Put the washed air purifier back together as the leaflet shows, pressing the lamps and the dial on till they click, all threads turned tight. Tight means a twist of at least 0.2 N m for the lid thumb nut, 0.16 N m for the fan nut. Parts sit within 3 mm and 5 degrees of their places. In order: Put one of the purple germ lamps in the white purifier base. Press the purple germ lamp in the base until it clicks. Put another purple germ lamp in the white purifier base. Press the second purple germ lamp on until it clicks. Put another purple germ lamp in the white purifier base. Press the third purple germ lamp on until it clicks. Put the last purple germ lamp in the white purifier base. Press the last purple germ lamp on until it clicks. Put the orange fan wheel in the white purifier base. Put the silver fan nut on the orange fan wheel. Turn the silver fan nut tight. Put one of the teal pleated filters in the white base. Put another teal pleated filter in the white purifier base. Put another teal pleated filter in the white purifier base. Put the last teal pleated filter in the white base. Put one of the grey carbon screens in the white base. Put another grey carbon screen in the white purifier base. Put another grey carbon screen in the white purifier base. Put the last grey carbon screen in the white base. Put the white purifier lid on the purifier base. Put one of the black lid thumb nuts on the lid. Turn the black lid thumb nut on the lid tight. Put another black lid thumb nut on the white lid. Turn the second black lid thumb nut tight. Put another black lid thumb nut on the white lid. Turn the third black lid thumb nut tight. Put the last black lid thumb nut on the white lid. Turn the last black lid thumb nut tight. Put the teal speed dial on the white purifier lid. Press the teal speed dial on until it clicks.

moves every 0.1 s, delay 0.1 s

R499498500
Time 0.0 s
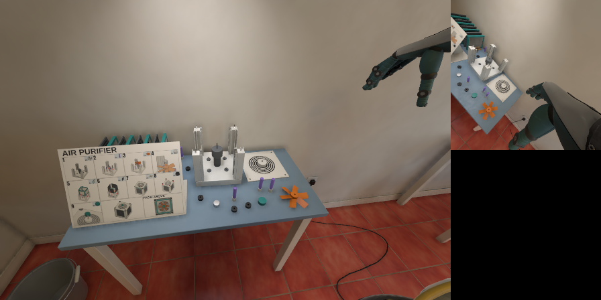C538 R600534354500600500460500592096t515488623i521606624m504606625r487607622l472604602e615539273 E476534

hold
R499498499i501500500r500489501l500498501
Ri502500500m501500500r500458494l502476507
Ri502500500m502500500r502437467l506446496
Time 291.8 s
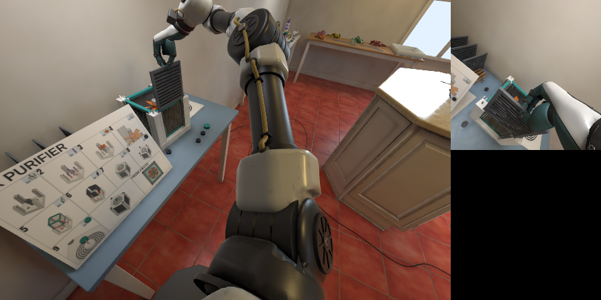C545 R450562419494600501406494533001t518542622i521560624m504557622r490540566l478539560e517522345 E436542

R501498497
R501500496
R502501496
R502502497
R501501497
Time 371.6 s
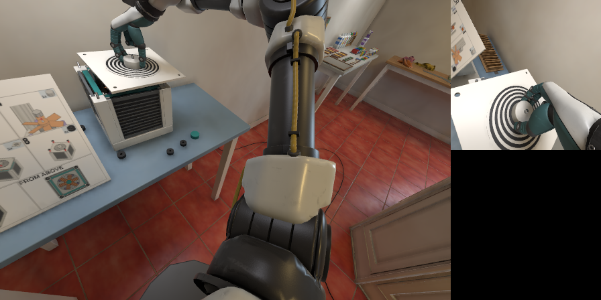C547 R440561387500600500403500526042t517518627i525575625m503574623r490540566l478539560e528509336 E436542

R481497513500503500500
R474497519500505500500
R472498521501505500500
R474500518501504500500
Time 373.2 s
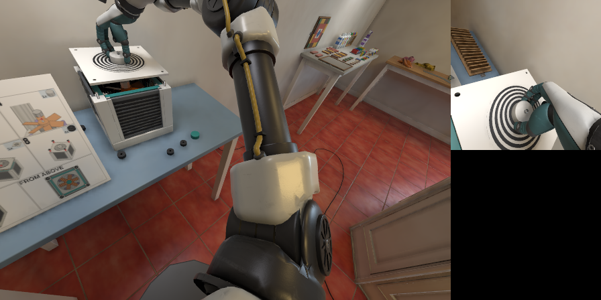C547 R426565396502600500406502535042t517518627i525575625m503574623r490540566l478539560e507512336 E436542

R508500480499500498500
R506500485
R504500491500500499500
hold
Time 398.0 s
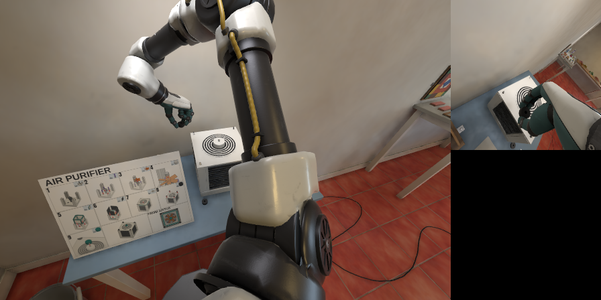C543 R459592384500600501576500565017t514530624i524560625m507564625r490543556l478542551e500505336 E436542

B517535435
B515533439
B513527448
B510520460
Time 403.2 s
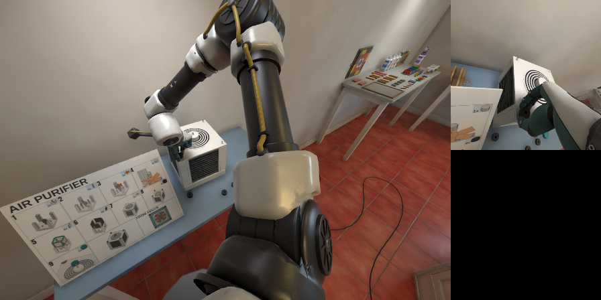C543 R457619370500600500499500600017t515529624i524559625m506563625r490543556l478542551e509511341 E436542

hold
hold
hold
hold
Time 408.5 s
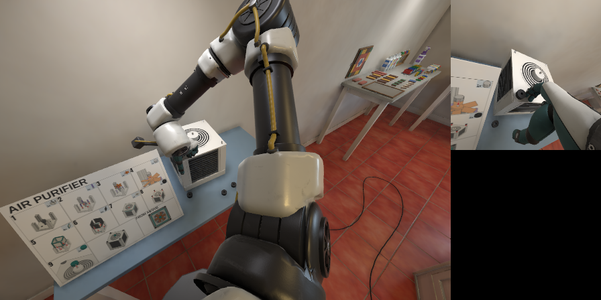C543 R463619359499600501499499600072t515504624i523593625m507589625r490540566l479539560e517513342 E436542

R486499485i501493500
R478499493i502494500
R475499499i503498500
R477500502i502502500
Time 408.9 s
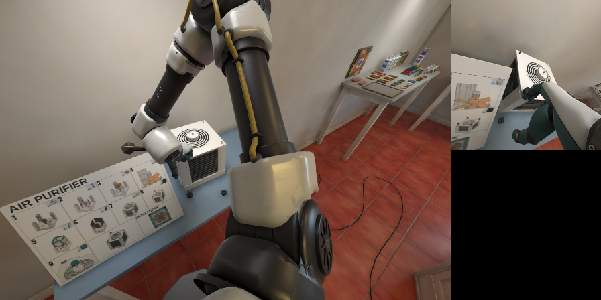C543 R458619355500600501499499600067t515504624i523585625m505587625r490540566l479539560e500504336 E436542

R481500509i500503501m502505501
R488501516m502508501
R497501519i499502500m502511501
R507501518m500513501
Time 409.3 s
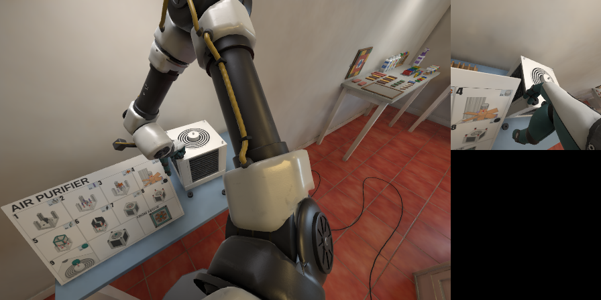C543 R452619360500600501499499600065t515504624i524588626m507581624r490540566l479539560e493503333 E436542

R516500511m499511501
R521499503m498506500
R520498498m499499500
R517498496m499496500
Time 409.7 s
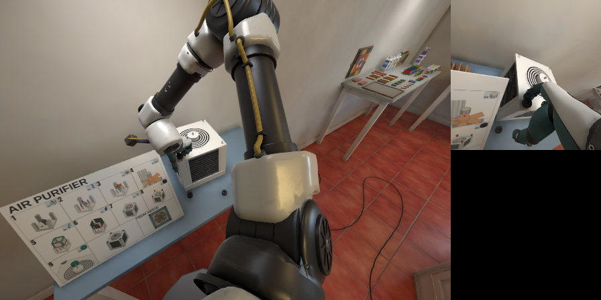C543 R458619363499600500498500600073t515504624i524590625m507595626r490540566l479539560e506508338 E436542

R513498491i500498500m500495500
R509499486
R502499482i500496501
R495499481i500494501
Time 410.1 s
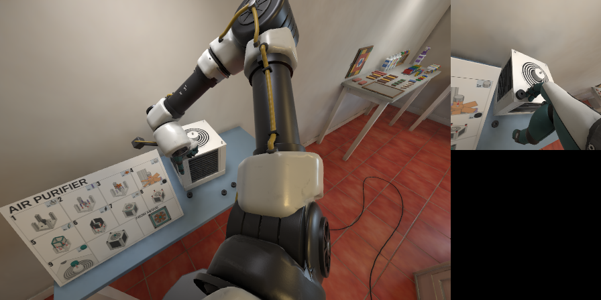C543 R463619359499600501499499600072t515504624i523593625m507590625r490540566l479539560e516513342 E436542

R486499486i501492501
R478499493
R474499498i503498500
R476500502i502502500
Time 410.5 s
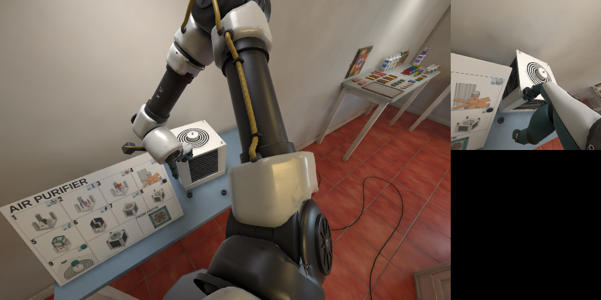C543 R458619355500600501499499600067t515504624i523585626m505588625r490540566l479539560e500505336 E436542

R481500509i500503499m502504500
R488501516i500503500m502508501
R497501520i500503500m502511501
R506501518m501514501
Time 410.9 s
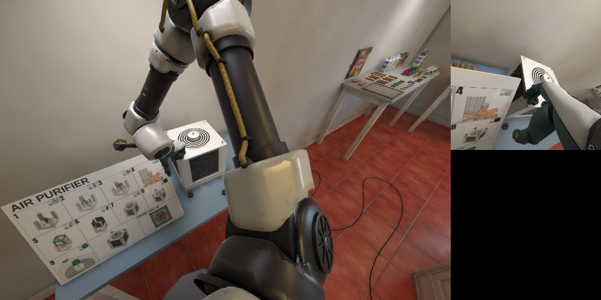C543 R452619360500600501499499600065t515504624i524588625m507581624r490540566l479539560e493503333 E436542

R515500511m499512501
R521499504m498507500
R521498499m498499500
R517498496m499495500
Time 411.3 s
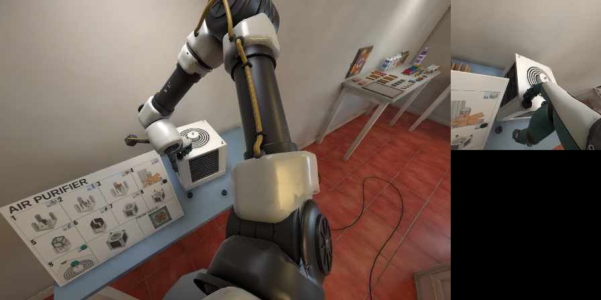C543 R458620363500600500498500600073t515504624i524589626m507595626r490540566l479539560e505508338 E436542

R513498490
R509499485i499497500m500497500
R502499482
R494499481i499493501
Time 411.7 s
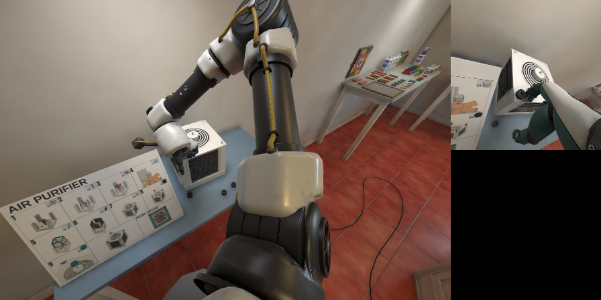C543 R463620359499600501499499600072t515504624i524594625m506590626r490540566l479539560e516513342 E436542

R485499486
R478499493i502493501
R475499498i502498500
R477500502i503502500
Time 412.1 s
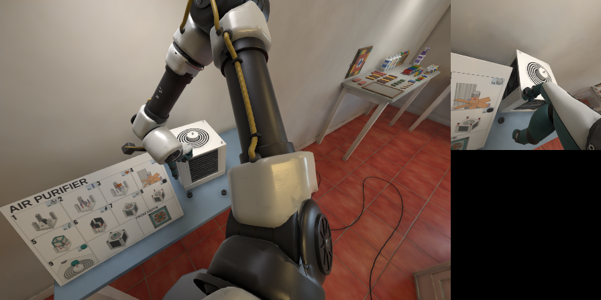C543 R458619355500600501499499600067t515504624i523585626m505588625r490540566l479539560e500504336 E436542

R481500509i501503499
R487501517i500504499m502507500
R496501520m502511501
R506502519m501515501
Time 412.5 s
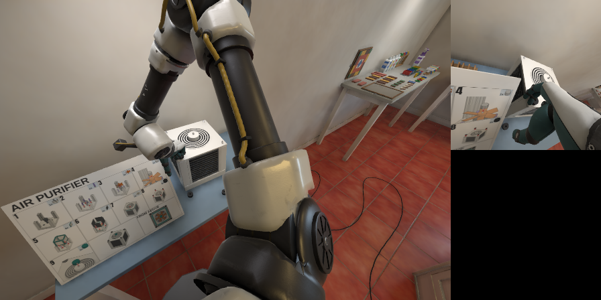C543 R452619360500600501499499600064t515504624i524588625m507579624r490540566l479539560e493503333 E436542

R515501514m500515501
R519499508m499509500
R512497502m499499500
Rm499495500
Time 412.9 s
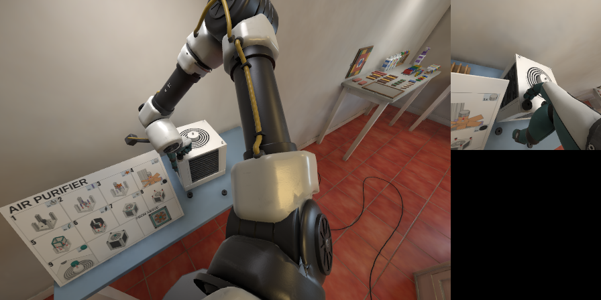C543 R457620364499600500499500600073t515504624i523589625m507595625r490540566l479539560e505509339 E436542

Rm499494500
hold
R500499500
hold
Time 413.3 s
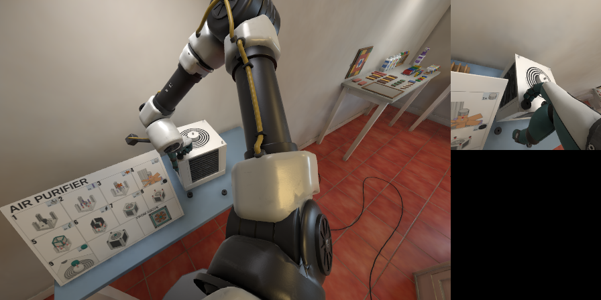C543 R458620364500600501499499600070t515504624i523589625m506589625r490540566l479539560e507509340 E436542

R501499500500499500500t500507500i500494500m500495500
R501498501500497500500
R500498503500495500500t500506500i500494500m500495500
R500498503500494500500t500505500i500494500m500495500
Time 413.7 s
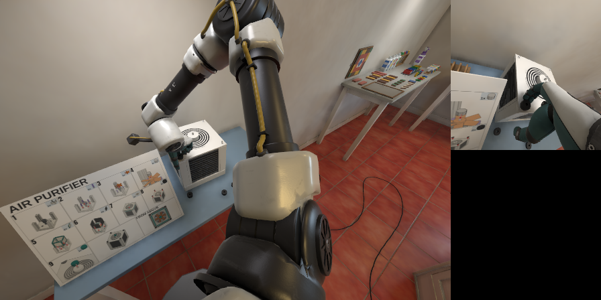C543 R458620365500600500496500600059t515510624i523584625m506585625r490540566l479539560e508510340 E436542

R501499503500495500500t500505500i500494500m500495500
R501499503500495500500t500505500i500495500m500495500
R500498503500495500500t500504500i500496500m500495500
R499498502500495500500t500503500i500496500m500495500
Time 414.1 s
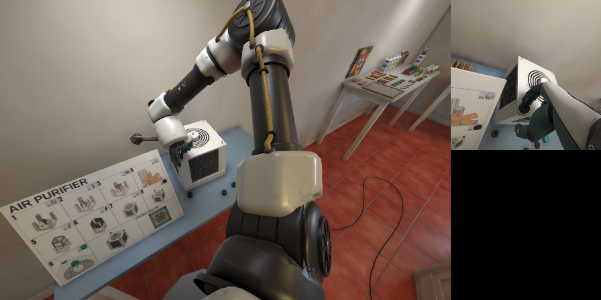C543 R458620367500600500487500599048t515515624i523577625m506579625r490540566l479539560e515513343 E436542

R499498502501495500500t500504500i500496500m500495500
R499499503501494500500i500496500m500495500
R499499503500494500500t500503500i500496500m500495500
R499499503500495500500t500503500i500496500m500495500
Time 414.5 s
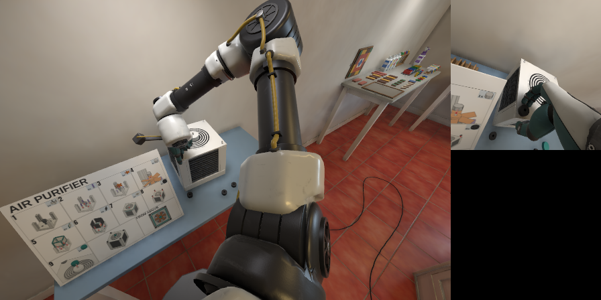C543 R458620369500600500479500598038t515519624i523572625m506573625r490540566l479539560e520517344 E436542

R500498502500495500500t500503500i500496500m500495500
R500498500500495500500t500504500i500496500m500495500
R500498499500496501500i500496500m500495500
R499499498t500504500i500496500m500495500
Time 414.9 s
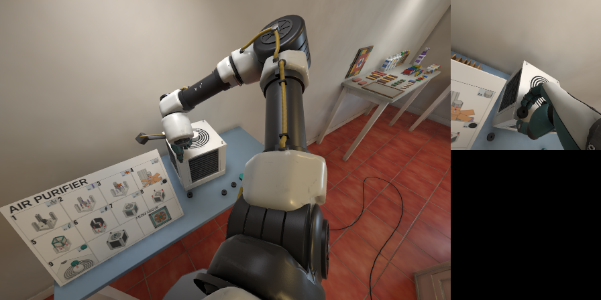C543 R458620370500600500472500596029t515523624i523567625m506566625r490540566l479539560e527522346 E436542

R499499498i500496500m500495500
Rt500504500i500496500m500495500
Rt500504500i500501500m500495500
Rt500504500m500500499
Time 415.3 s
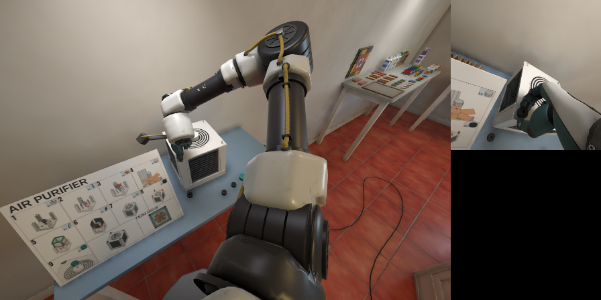C543 R458620370499600500471500596020t515527624i524564625m506561626r490540566l479539560e530524346 E436542

Rt500501500i500498500m500498499
Rt501506498i500495499m500496498r500501498l500500498
Rt501509498i499494499m500493498r500500497l501500497
Rr500500497
Rt500507498i499496499m500495498
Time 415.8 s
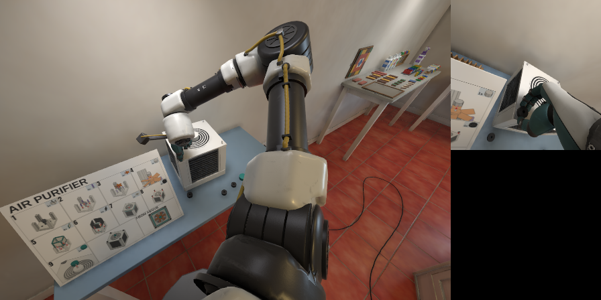C543 R458620370499600500471500596018t515529624i523563625m506560625r490540563l479539557e530524346 E436542

Rt500502500i500499500m500499500r500500501l500500501
Rt500499500i501501500m500502500
Rt500497500i500504500m500504500
Rt500495500i500505500m500505500l500500501
Rt500496500
Rt500499500m500506500r500500501
hold
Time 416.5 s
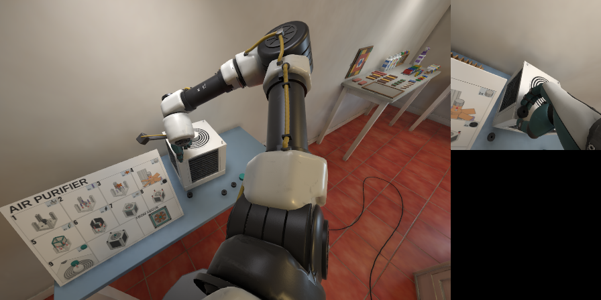C543 R458620370499600500471500596028t515524624i524569626m507566626r490540564l479539559e530524346 E436542

Rr500500501l500500501
hold
Rt500499500
hold
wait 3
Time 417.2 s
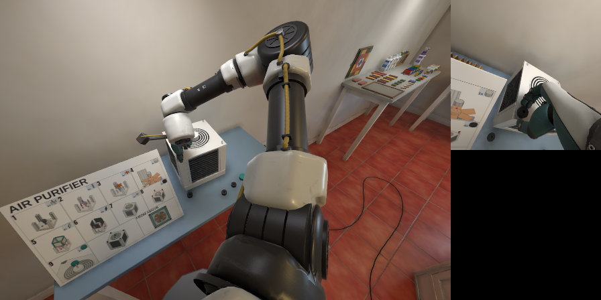C543 R458620370499600500471500596031t515524624i524569626m507570626r490540566l478539560e530524346 E436542

R498499499
hold
hold
hold
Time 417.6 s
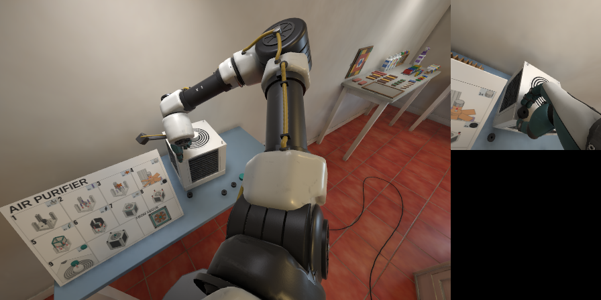C543 R457620370499600500471500596031t515524624i524569626m507570626r490540566l478539560e528523346 E436542

hold
Rt500504501i500494500m500494500
hold
Rt500505500i500494500m500494500
Rt500506500i500494500m500494500
Rt500502500i500498500m500494500
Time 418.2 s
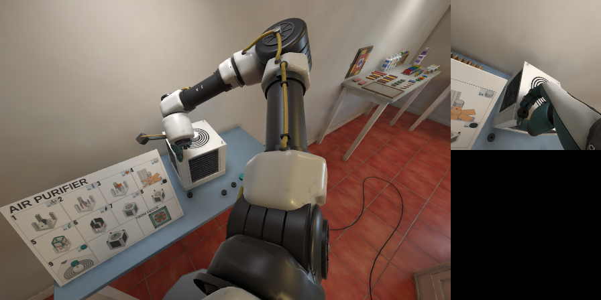C543 R457620370499600500471500596022t515527625i524564626m507564626r490540566l478539560e529523346 E436542

Rt500502499i500497499m500498499
Rt501513496i499493497m499495497r500500499l500500499
Rt502524492i498488496m499490495r500500497l501500497
Rt503528490i497486495m499488494
Rr500500497l501501497
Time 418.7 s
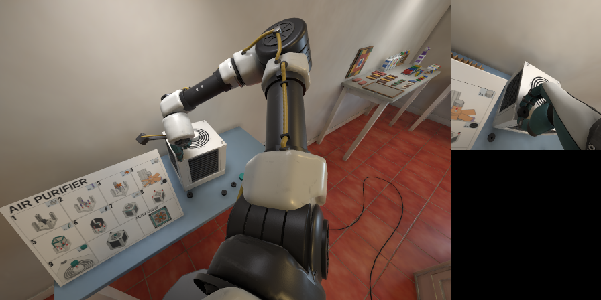C543 R457620370499600500471500596017t515529624i524562625m506561625r490540564l479539558e528523346 E436542

Rt503527490i497486495m500488495r500500497l501500498
Ri498485495l500500498
R500498499500503500500t503528489r500500497l500500498
R500498499500509500500m499487494l500500498
